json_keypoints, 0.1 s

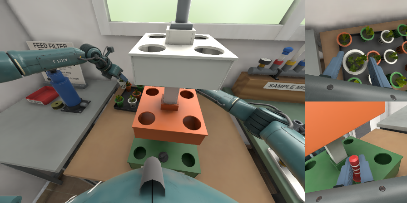R 422 -55 123, -69 67 -27, 69 72 -1, 15. L 650 175 154, 49 -31 -81, -53 -85 0, 52. Base. Head 0 42. Camera 113 0 466, 74 0 -67, 0 -100 0
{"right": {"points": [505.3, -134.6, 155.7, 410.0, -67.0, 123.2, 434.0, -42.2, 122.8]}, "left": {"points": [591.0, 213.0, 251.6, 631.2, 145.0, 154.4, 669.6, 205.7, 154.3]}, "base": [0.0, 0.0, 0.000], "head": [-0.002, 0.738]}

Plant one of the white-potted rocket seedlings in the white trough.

{"right": {"points": [505.2, -134.6, 155.8, 402.4, -74.9, 123.3, 441.5, -34.4, 122.7]}, "left": {"points": [578.4, 207.0, 277.7, 615.7, 137.6, 180.5, 656.2, 195.5, 180.5]}, "base": [-0.1, -0.2, 0.000], "head": [-0.002, 0.737]}
